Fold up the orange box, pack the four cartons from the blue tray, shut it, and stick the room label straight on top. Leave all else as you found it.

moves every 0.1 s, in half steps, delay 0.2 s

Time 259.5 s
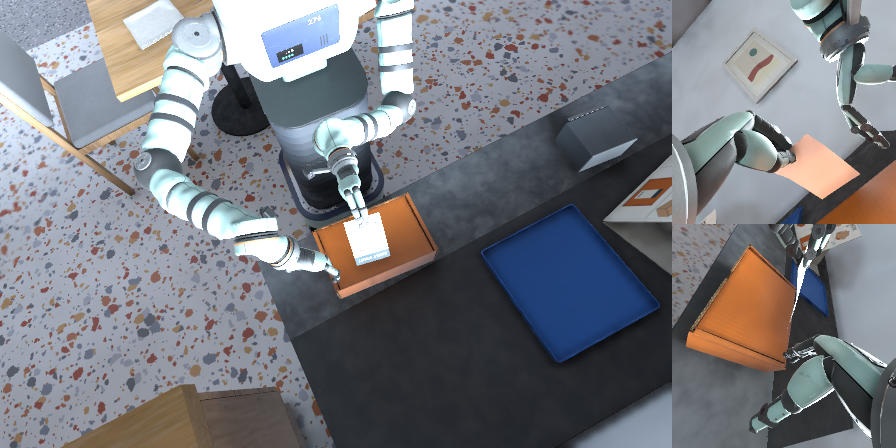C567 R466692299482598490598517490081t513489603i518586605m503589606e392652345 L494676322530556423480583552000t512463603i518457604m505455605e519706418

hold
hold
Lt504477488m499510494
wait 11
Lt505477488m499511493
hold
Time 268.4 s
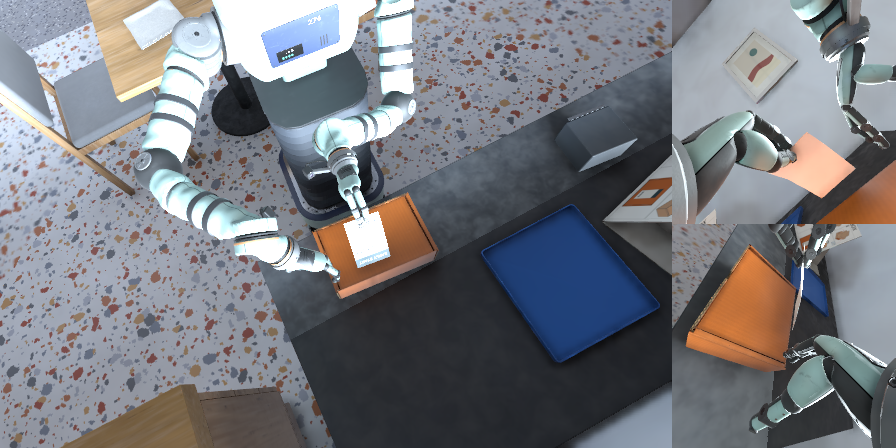C567 R466692299482598490598517490081t513489603i518586605m503589606e392652345 L494676322530556423480583552000t513463604i518456604m503456604e519706418

L500540502501498496500
L501526506
L497526515
R507498507 L493532524e504512518
R538504525 L491534526e504512520
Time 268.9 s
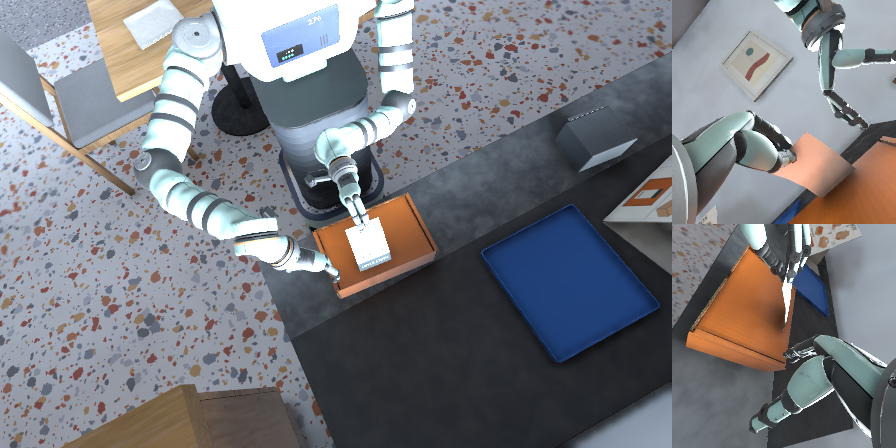C567 R466692299482598490598517490081t513489603i518586605m503589606e392652345 L494684322533556424481583553000t513463604i518456604m503456604e519709421

R570510545 L491536524e500514522
R585516550 L494538522e500514520
R583520547 L496536519e502512518
R556524534 L498522513e500506510
R522522520 L499504504
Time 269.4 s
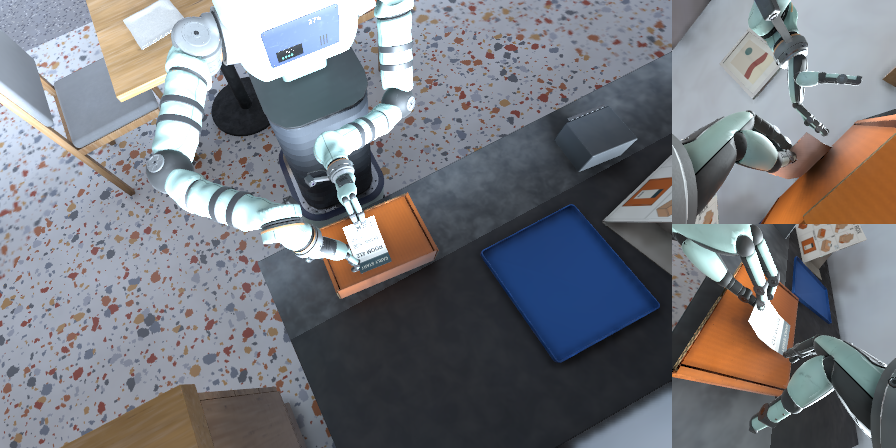C567 R479695306482598490598517490081t513489603i518586605m503589606e400654345 L491695328533556424481583553000t513463604i518456604m503456604e520713427

R498504529
R485486540
R486496533
R494510520
R500510508
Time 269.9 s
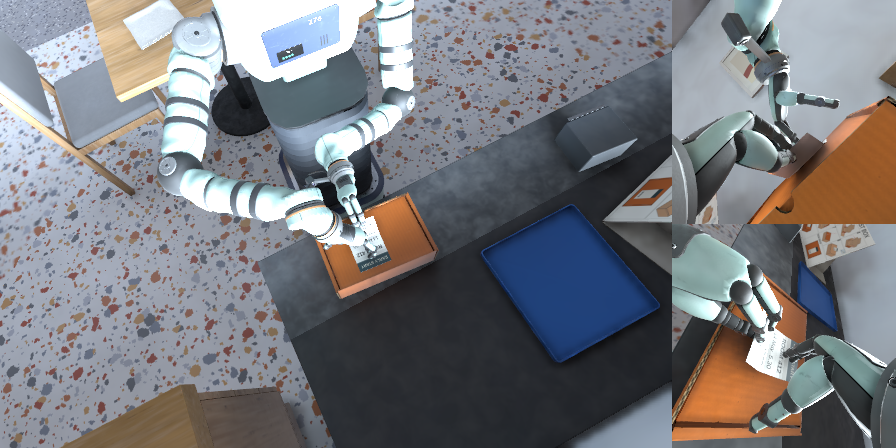C567 R485698315482598490598517489081t513489603i517586605m503590606e402655345 L491698329533556424481583553000t513463604i518456604m503456604e520714429

R501502504
Ri501504499
hold
Ri501504498m501501499 Lt504478489i499519489m501509495
Ri501503499 Lt502489496i499510496m500504498
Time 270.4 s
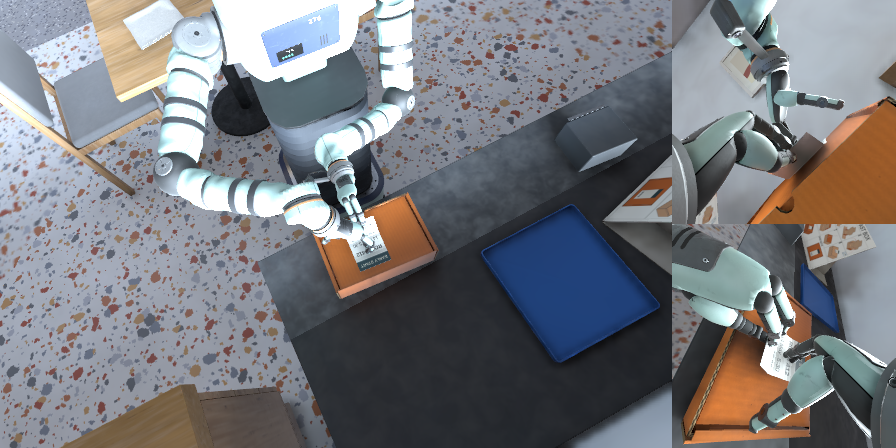C567 R484700317482598490598516489081t513489603i517587605m503589606e400657345 L491698329533556424481583553000t513463604i518456604m503456604e520714429

Rm502501499 Lt500501500i501500500m499500500
Li501499500m499499500
Rm501500500 Lt500502500i500498500m500498500
Rm501500501 Lt500502500i500498500m500498500
Ri500499500 Lt500503500i500497500m500497500
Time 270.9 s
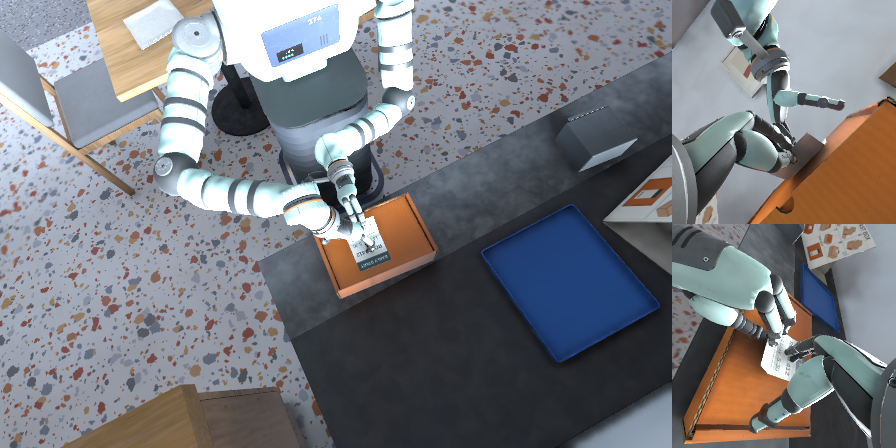C567 R484700317482598490598517489081t513489603i518591604m503590604e400657345 L491698329533556424481583553000t513465604i518455605m503455604e520714429

Lt500512500i500490500m500490500
Lt500514500m500491501
Ri500499500 Lt500514500
Lt500510500i500497501
Lt500506499
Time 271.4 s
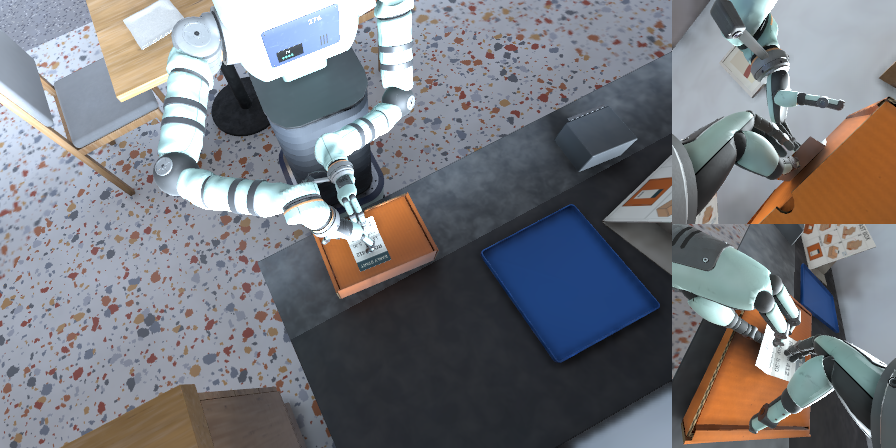C567 R484700317482598490598516489081t513489603i518590604m503590605e400657345 L491698329533556424481583553015t513474604i518447605m503446604e520714429

Lm500499500
L495496517t499501500
L489494535t499499500
R493494514 L505484546t499498500
R484484534 L538468549t500496500e533510530
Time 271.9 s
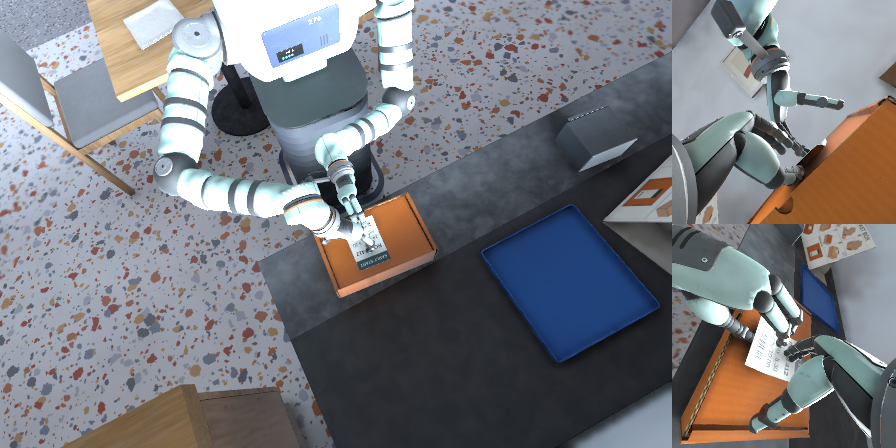C567 R485700317483598490598516490081t513489603i518589604m505589605e400657345 L491698330533556424481583553027t513484604i518444606m503444605e520714430

R485488538 L566458544t500496501i500499500e550506527
R493506526m499500500 L579454537500498500500t500496501e556500524
R493508528 L585456526e557496519
R485490540 L587456517e560490515
R483490538 L589456515e562486512
